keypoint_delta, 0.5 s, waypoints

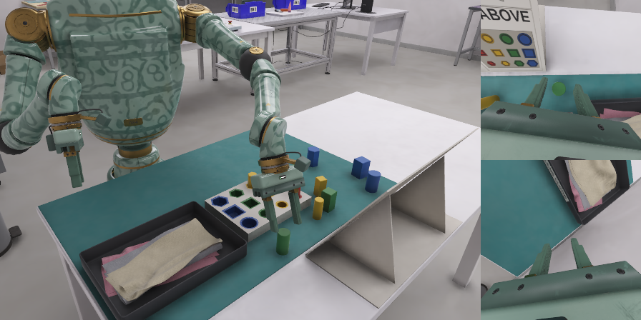R -377 460 714, 12 94 -32, 32 -34 -89, 39. L 108 524 643, 21 89 -41, -88 -1 -47, 51. Base. Camera 1367, 1 49 87, 100 -1 0

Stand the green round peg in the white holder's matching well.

R500500500 L500542500 B500500500
